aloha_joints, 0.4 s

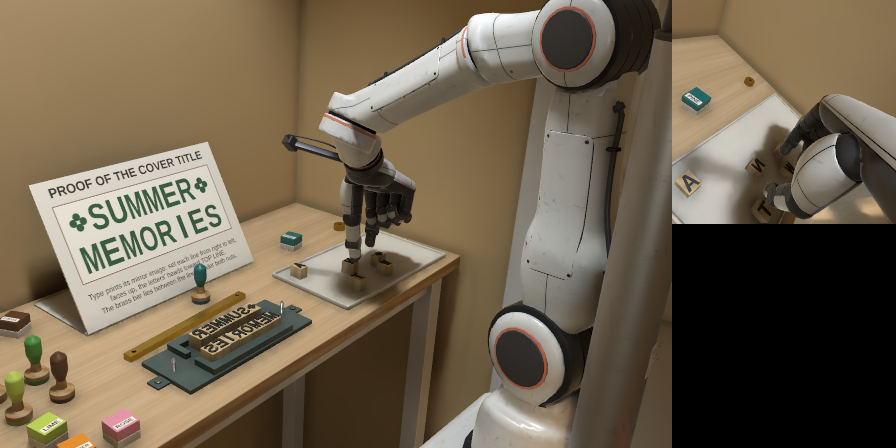R joints 10 -4 124 -61 59 75, 504 -194 68, 1 -1 -100, 27 -96 1, 28, tips 21 32 177, 22 101 178, 9 62 105, -14 57 93, -30 56 84. Torso joints 372. Base. Camera -209 731 571, 60 -71 -37, -75 -66 5
[0.179, -0.070, 2.164, -1.061, 1.033, 1.305, 0.21, 0.021, 0.032, 0.177, 0.022, 0.101, 0.178, 0.009, 0.062, 0.105, -0.014, 0.057, 0.093, -0.030, 0.056, 0.084, 0.372, 0.000, 0.000, 0.000]

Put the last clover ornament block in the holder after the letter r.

[0.259, 0.061, 2.060, -1.127, 1.108, 1.417, 0.21, 0.022, 0.032, 0.177, 0.022, 0.101, 0.178, 0.009, 0.062, 0.105, -0.014, 0.057, 0.093, -0.030, 0.056, 0.084, 0.372, 0.000, 0.000, 0.000]
